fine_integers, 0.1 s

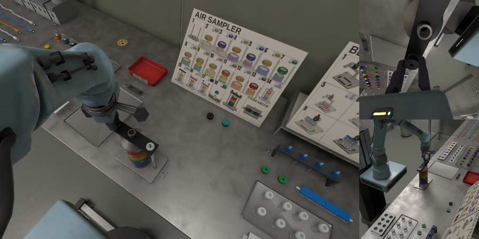R 408 148 213, 0 0 -100, -84 -55 0, 28. Base. Camera 285 -125 664, 45 26 -86, 55 -83 4
40779,14832,21274,27637,-14908,32,2802,0,0,0

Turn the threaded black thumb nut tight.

40861,14847,21283,27643,-14925,45,2399,2,24,0
